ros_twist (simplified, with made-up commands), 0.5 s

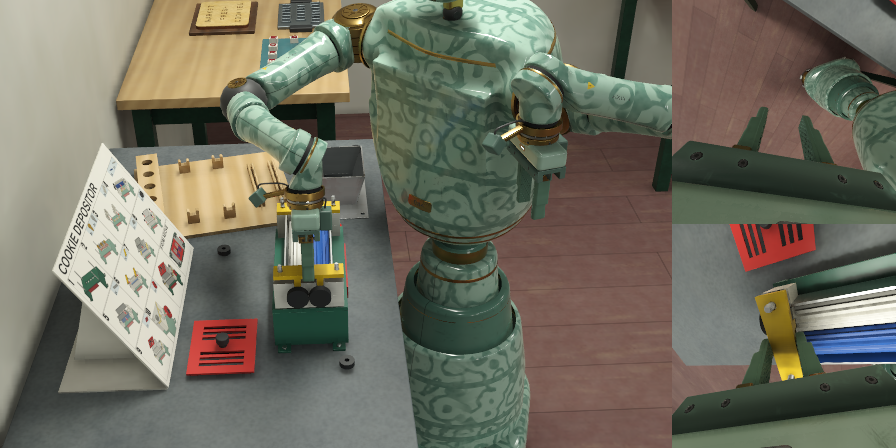R 516 39 156, 17 18 -97, -69 -68 -25, 32. L 312 348 327, -1 1 -100, -52 -85 0, 42. Base. Camera 1415 981 1125, -60 -58 -56, -68 73 -2

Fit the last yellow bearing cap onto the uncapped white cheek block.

right_twist: {linear: {x: 0.000, y: 0.000, z: -0.001}, angular: {x: 0.00, y: 0.00, z: 0.00}}
right_gripper: {position: 0.047}
left_twist: {linear: {x: 0.000, y: 0.000, z: 0.000}, angular: {x: 0.00, y: 0.00, z: 0.00}}
left_gripper: {position: 0.042}
cmd_vel: {linear: {x: 0.000, y: 0.000}, angular: {z: 0.000}}
